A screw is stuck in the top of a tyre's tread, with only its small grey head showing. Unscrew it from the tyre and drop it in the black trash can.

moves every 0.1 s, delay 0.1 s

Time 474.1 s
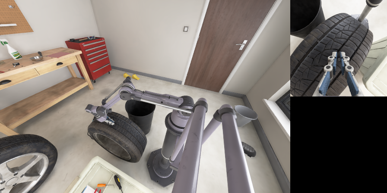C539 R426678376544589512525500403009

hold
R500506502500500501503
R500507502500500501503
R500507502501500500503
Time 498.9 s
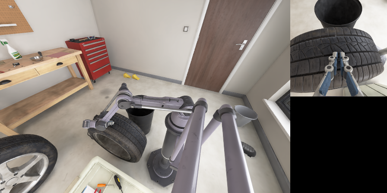C539 R424678376534574558586501449006

R496509499502489500500
hold
hold
R498506500499499502510
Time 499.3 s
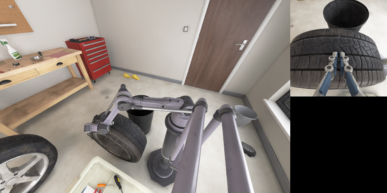C539 R424678376529571564591501459006

R499503499499499502507
R499500499
R500498500498499501500
R500496500496503500500
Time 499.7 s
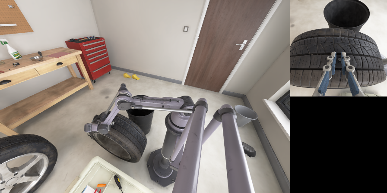C539 R424678376527571564591502459013

R501497501494506500497
R501499501493507500500
R500500501494507499500
R500500501496505499500
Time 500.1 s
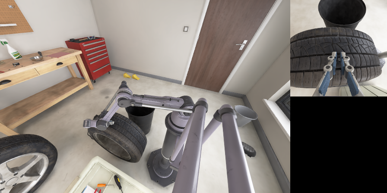C539 R425677376533577555588497452010

R500501501
hold
hold
hold
R500500499499499499500
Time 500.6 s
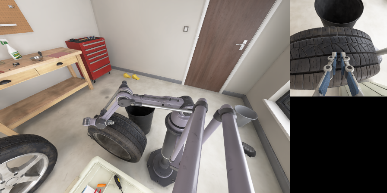C539 R425677376535578552586496449010

R501501499497499499500
R501501500498499499500
R500501500
R500501500
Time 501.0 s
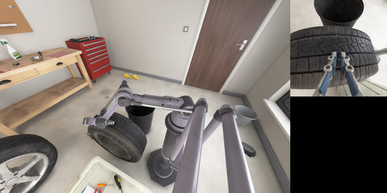C539 R425677376535579551587493451010

hold
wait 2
R500502500
R499504500
R499505500
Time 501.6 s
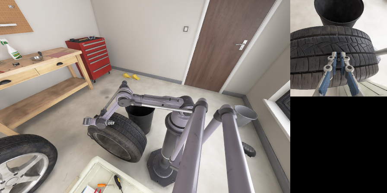C539 R425678376535579551587493451010

R499507500
hold
hold
R499509500
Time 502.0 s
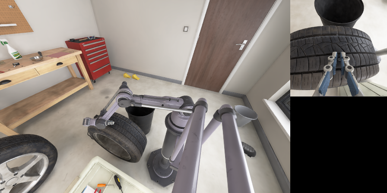C539 R425678376536578552587493451010

R499510500498500500490
hold
hold
R499511500
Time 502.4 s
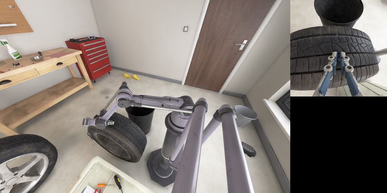C539 R425678376536578552586493450008

hold
R499511500499499502500
hold
hold
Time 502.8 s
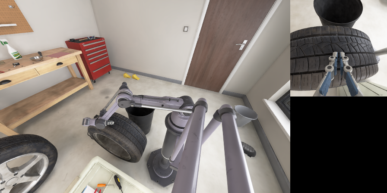C539 R425678376537577551586492450005

hold
hold
R498510502501492500500
R497510503503485499500
R497510502504483500500
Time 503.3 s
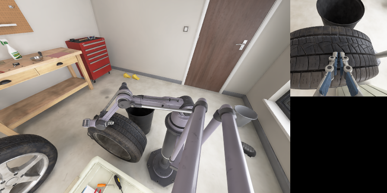C539 R424678376535576554588492453005

R497510502505483500500
R498511503505483500500
R499512502504483499500
R501512502504483499500
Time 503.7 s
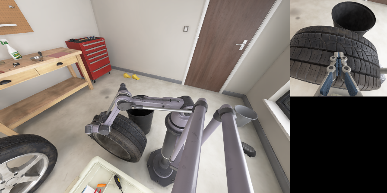C539 R423678375520570569598493479000

R501512502504485499500
R501512502501491499500
R501511503499497500500
hold
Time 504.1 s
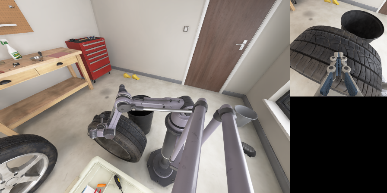C539 R423678375508565576600492496000

R501511503498500500500
R501510503
R500507501
R500503499498500500510
R500500499498500500507
R500499499499501500500
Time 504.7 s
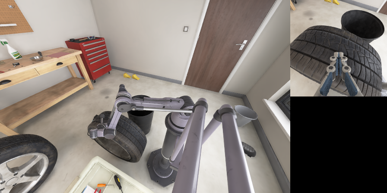C539 R423678375508565576600492497006

R500497500499507501500
R500497501498514501500
R500498502496516501500
R500500502495517501500
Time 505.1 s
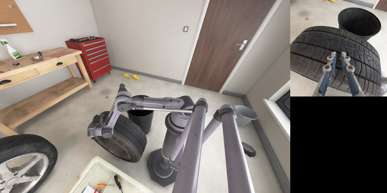C539 R423677375515567573599493486013

R501500503494517502500
R501500503493517503500
R501500502493517503500
R501500502493517504500
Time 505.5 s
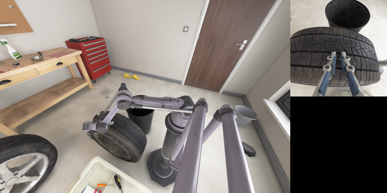C539 R423677376531574560592493462013

R501500502493517504500
R502500502493517504500
R502500502494516504500
R501500502495516504500
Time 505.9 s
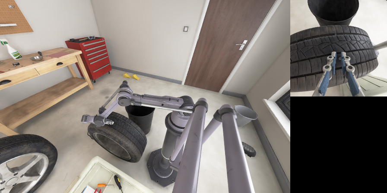C539 R424677376540581543579493439013

R501500502495517504500
R502501501496517503500
R502501501496517503500
R502500501497517503500
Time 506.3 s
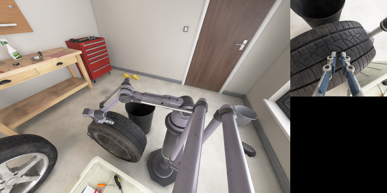C539 R425677377544586526562492422013

R502500501497516503500
R502500500497516503500
R502500500498517502500
R501500500498517502500
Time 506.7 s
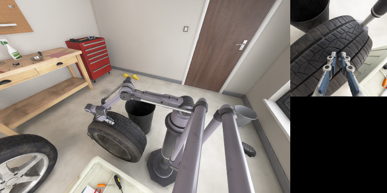C539 R425677377545589510540490409013

R501501500498516502500
R502501500498516502500
R502500500498517502500
R501500499499517502500
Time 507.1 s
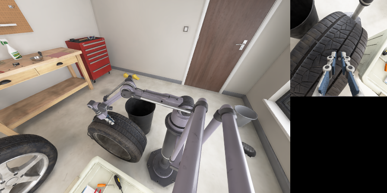C539 R426677377543590497516488402013

R501500499499516501500
R501500499498516500500
R501500499498517500500
R501500499498517500500
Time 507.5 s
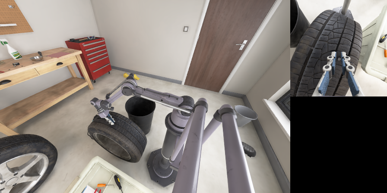C539 R427677377540590484491486401013

R501500499498516499500
R500500500497516499500
R500501500497516499500
R501501499497516499500
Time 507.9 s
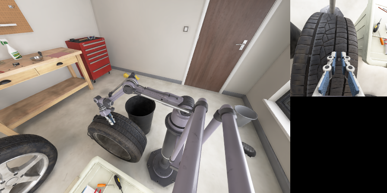C539 R427677376535589472466484407013

R501500499497516498500
R500499499497516498500
R500500500497516498500
R500500500496516498500
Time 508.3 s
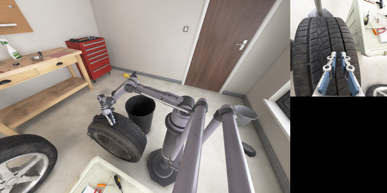C539 R427677376529587460444481419013

R500500499496515499500
R500500499496515499500
R500500499495516498500
R500500500495516498500
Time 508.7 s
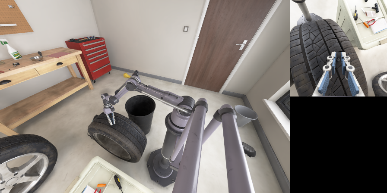C539 R427677376520584449426479436013

R500500500495515499500
R500500500495515499500
R499500500494516499500
R499500500494515499500
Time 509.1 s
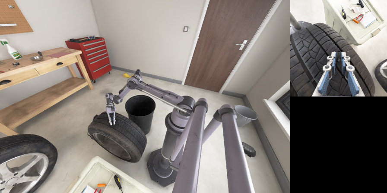C539 R427677376508579440413477457013

R500500501494515499500
R500501500494515500500
R500500500494515500500
R500500500494516500500
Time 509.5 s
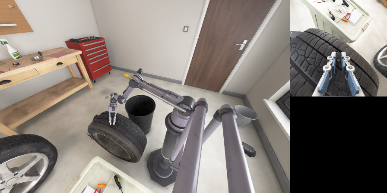C539 R427677376494573432405475481013

R500500500496516501500
R500500499498516501497
R500500499498516501500
R501500500498515501500
